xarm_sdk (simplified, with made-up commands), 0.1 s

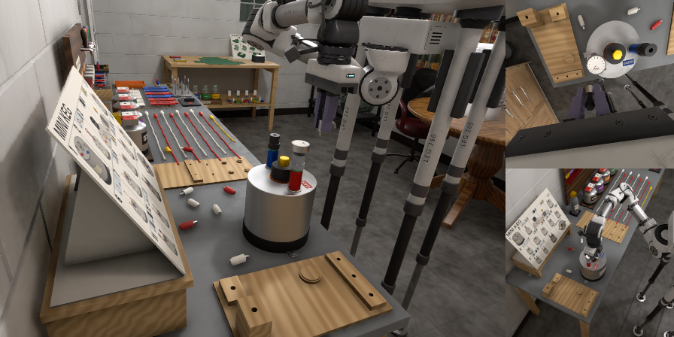R 590 116 322, 1 1 -100, -24 -97 -1, 16. Base. Camera 1104 533 518, -57 -70 -43, -80 60 7
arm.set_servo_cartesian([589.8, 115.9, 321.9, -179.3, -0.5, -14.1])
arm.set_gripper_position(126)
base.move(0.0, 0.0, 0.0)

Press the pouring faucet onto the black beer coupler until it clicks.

arm.set_servo_cartesian([590.6, 58.8, 320.0, -179.6, -0.4, -14.2])
arm.set_gripper_position(2)
base.move(-0.1, 0.1, 0.0)
